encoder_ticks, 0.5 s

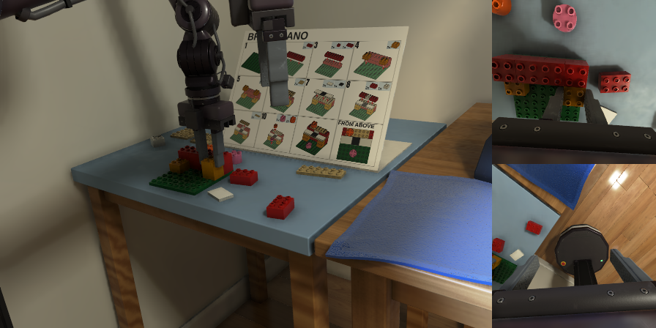R joints 5 -4 -42 99 2 -104 41, 373 44 1010, 0 0 -100, 0 -100 0, 110. L joints 32 65 -94 89 -31 -20 -26, 267 370 806, 0 0 -100, 77 -63 0, 30. Torso joints 945. Base. Camera 314 -541 1129, 2 94 -35, 99 -6 -9
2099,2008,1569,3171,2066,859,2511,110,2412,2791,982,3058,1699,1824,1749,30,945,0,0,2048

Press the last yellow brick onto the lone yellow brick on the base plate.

2097,2010,1569,3175,2066,859,2511,110,2416,2804,985,3078,1691,1819,1753,47,946,0,0,2048
